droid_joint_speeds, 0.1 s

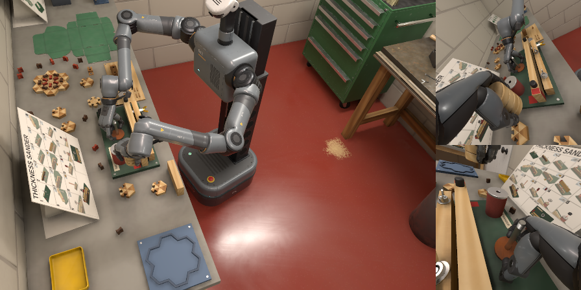R joints 81 60 -85 107 80 -37 47, 601 -27 29, -17 25 -95, 87 48 -3, 29, tips 15 17 110, 27 80 116, 6 44 65, -13 41 58. L joints 63 52 -27 78 99 -94 -45, 639 214 155, 0 0 -100, -17 99 0, 44, tips 16 -16 123, 26 -77 125, 6 -77 125, -15 -70 121. Torso joints 548. Base. Camera 879 948 1230, -41 -45 -80, -80 59 8

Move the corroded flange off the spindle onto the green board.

[0.13, 0.06, 0.13, 0.02, 0.23, -0.17, -0.08, 0.85, 0.000, 0.000, 0.000, 0.000, 0.000, 0.000, 0.000, 0.010, -0.015, 0.000, 0.000, 0.000, 0.01, -0.01, -0.01, -0.02, -0.01, 0.00, -0.01, 0.69, 0.000, 0.000, 0.000, 0.000, 0.000, 0.000, 0.000, 0.000, 0.000, 0.000, 0.000, 0.000, 0.000, 0.000, 0.000, 0.00]
